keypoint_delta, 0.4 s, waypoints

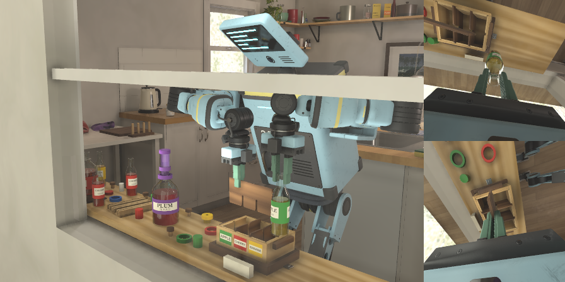R 88 381 1366, 2 100 0, 76 -2 65, 4. L 190 310 1163, 0 100 0, 70 0 -71, 25. Base. Camera 599, 0 18 98, 100 0 0

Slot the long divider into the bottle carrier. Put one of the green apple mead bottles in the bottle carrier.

R513533482503500501495501497 L500499500490499510509499491 B500500500
